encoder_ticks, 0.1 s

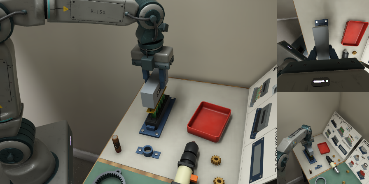R joints -1 11 2 97 -1 72 -51, 514 19 142, 0 -1 -100, 81 -58 0, 37. Torso joints 404. Camera 385 -561 604, 10 77 -63, 97 -23 -13
2040,2173,2073,3153,2039,2864,1466,37,404

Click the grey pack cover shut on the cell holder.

2041,2178,2072,3163,2039,2850,1465,28,404
